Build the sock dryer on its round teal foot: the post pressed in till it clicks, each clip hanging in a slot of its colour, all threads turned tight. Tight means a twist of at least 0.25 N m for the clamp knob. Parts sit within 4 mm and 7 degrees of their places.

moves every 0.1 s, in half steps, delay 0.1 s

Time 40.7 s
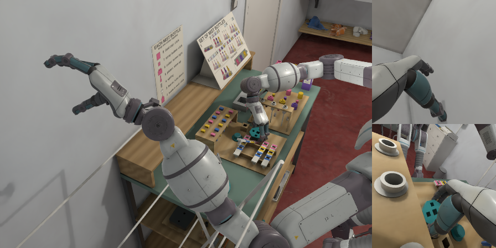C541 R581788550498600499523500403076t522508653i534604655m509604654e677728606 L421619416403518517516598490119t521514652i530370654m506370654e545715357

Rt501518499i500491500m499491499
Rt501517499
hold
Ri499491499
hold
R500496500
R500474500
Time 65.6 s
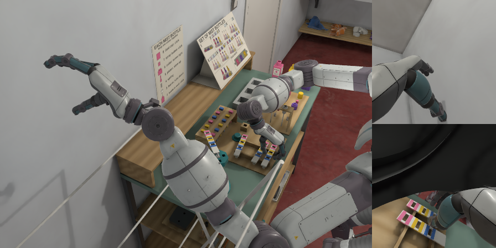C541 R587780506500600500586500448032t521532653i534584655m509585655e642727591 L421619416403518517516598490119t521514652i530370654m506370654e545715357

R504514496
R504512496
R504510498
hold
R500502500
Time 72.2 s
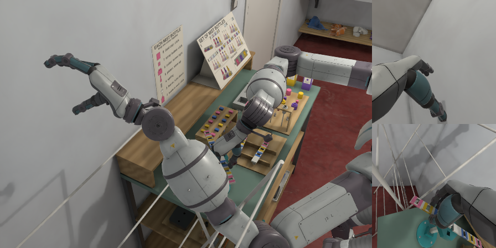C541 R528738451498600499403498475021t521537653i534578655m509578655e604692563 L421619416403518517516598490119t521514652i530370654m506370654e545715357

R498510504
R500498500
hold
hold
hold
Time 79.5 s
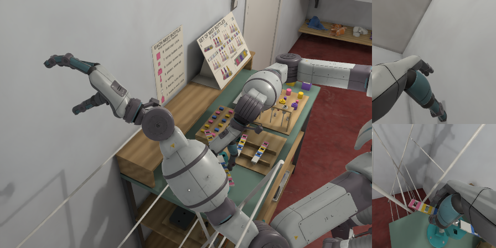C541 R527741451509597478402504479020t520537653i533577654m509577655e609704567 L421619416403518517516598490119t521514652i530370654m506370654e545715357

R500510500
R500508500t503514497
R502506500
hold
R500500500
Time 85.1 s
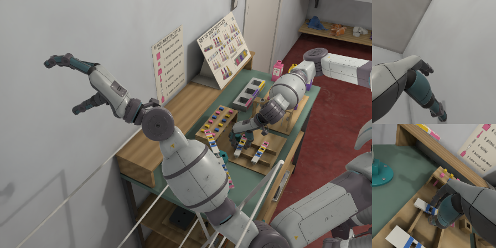C541 R556784524500600500409500540025t521535654i534581655m509580655e656718602 L421619416403518517516598490119t521514652i530370654m506370654e545715357

Rt500501499i500499500m500498499
R500502500t500507498i499498499m500497498
Rt501512496i499495498m499495497
Rt501516496i499493498m499493497
hold
hold
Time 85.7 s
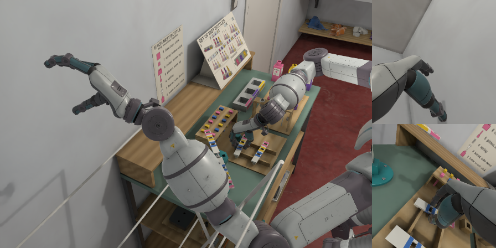C541 R556784524500600500409500540021t522537653i533579654m509578654e656719602 L421619416403518517516598490119t521514652i530370654m506370654e545715357

R500474500t501514496
R498446498500496500500e496468508
R492420492500474500500e501444516
R483406483500448498500e507432520
R470398468500436498500e495426514
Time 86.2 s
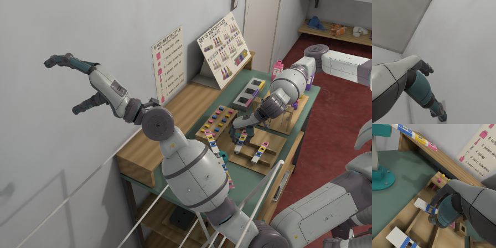C541 R555774524500600500406500533021t522538653i533579654m509578655e656712604 L421619416403518517516598490119t521514652i530370654m506370654e545715357

R458400456498434500500e478430501
R447406443498436500500e460440490
R439412435498436500500e443444477
R434420427498436500500e430452466
R430426424498438500500e422462456
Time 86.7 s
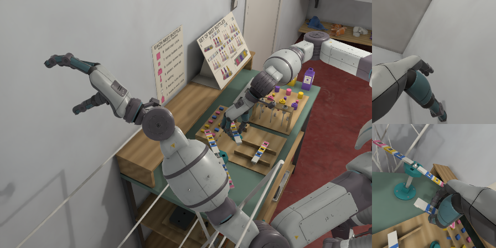C541 R544748511500600501403501474021t522538653i533579654m509578655e647694603 L421619416403518517516598490119t521514652i530370654m506370654e545715357

R428436420498440500500e415476444
R424442418498438500500e407486431
R422452416498436500500e404500419
R422460416498436500500e401508405
R426470418500434500500e401512393
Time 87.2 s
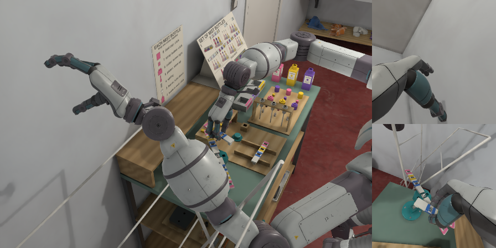C541 R526733492500600501429501429021t522538653i533579654m509578655e623688586 L421619416403518517516598490119t521514652i530370654m506370654e545715357

R432484422500434500500e406514383
R439500431500434502500e416514380
R447512443500434502500e428508378
R462526460500440500500e443490393
R475530473500450500500e460476416
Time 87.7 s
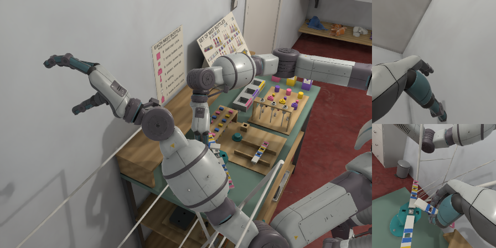C541 R507729470500600501490501401021t522538653i533579654m509578655e599692554 L421619416403518517516598490119t521514652i530370654m506370654e545715357

R485526487502464502500e475472443
R494522496502476502500e484488463
R498512500502486502500e491496480
R498510500500492500500
hold
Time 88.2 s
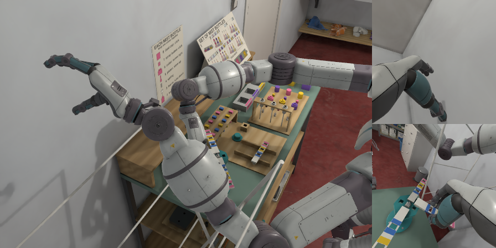C541 R503735466500600501521501402021t522538653i533579654m509578655e592688539 L421619416403518517516598490119t521514652i530370654m506370654e545715357

hold
R500500500502500500500
Rt500513496
hold
hold
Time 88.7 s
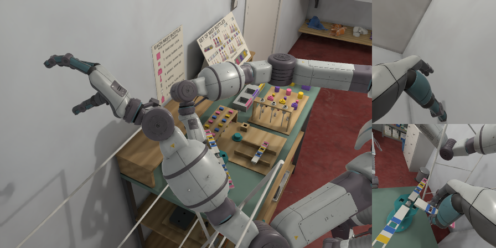C541 R503736466500600501523501403021t521538653i533579654m509578655e592688538 L421619416403518517516598490119t521514652i530370654m506370654e545715357

hold
R500502502
R502506504498498500500
R504510506498496502500
R502510504
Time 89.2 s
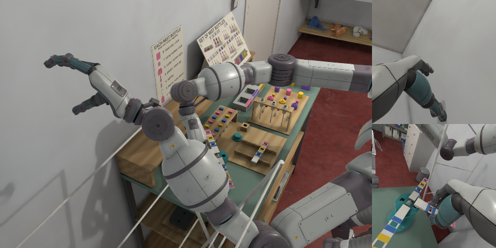C541 R503737466500600501524501403021t521538653i533579654m509578655e592688538 L421619416403518517516598490119t521514652i530370654m506370654e545715357

R500508500500498500500
R500508496
R500510496
R500510498
R502510500
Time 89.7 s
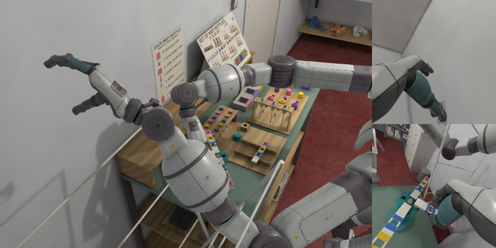C541 R503739466499600501525501403021t521538653i533579654m509578655e592690538 L421619416403518517516598490119t521514652i530370654m506370654e545715357

R502510500
R500512500
R500510500
R500510500
R500510500
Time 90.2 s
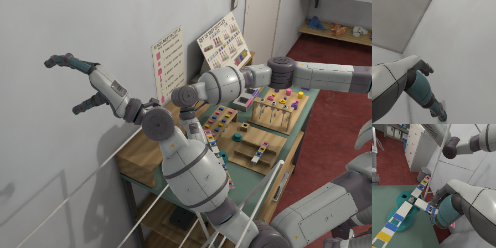C541 R504742466500600501525501403021t521538653i533579654m509578655e592692538 L421619416403518517516598490119t521514652i530370654m506370654e545715357

R500510500
R500506502
R500504502
hold
hold
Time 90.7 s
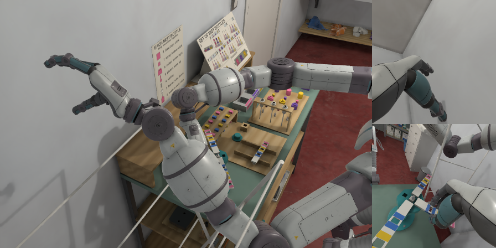C541 R503744467500600501525501403021t521538653i533579654m509578655e592693539 L421619416403518517516598490119t521514652i530370654m506370654e545715357

hold
Rt500507499i500496499m500497499
Rt501500500i500499500m500499500
Rt500499500i500501500m500501500
hold
Ri500501500m500501500
